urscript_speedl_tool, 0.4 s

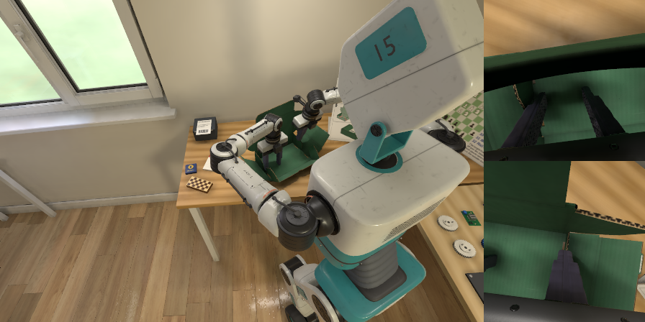R 202 812 871, -14 96 23, 86 0 50, 0. L 65 873 757, 0 100 0, 87 0 50, 58. Base. Camera 1648, -7 74 67, 100 9 0

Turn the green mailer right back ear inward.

speedl(in_tool([0.006, -0.004, 0.003, 0.00, 0.00, 0.00]), a=5) # right
rq_move(255) # right
speedl(in_tool([-0.005, -0.001, -0.072, -0.01, 0.02, 0.00]), a=5) # left
rq_move(157) # left
set_base([0.000, -0.001, -0.002])
